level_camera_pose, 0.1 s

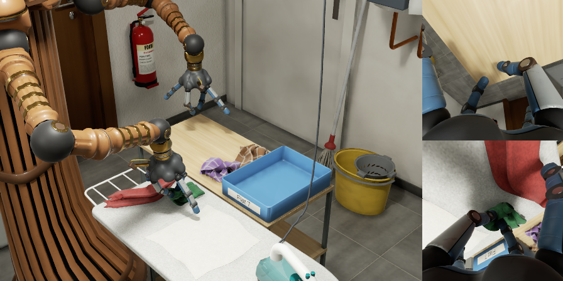R -161 1199 1637, 9 98 15, 70 -17 69, 3, tips 0 0 176, 122 0 174, 0 22 177, -123 0 173. L -86 1145 2160, 0 100 0, -50 0 -87, 34, tips 0 27 179, 146 0 157, 0 -27 179, -146 0 158. Base. Camera 2124, -1 52 86, 100 2 0
R460800659509598515570483569003t500500500i500500500m500500500r500500500 L479786790500600500450500413034t500500500i500500500m500500500r500500500 B500500500

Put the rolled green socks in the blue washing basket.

R461796661498600505570497572000t500519486i495500503m500470481r507500503
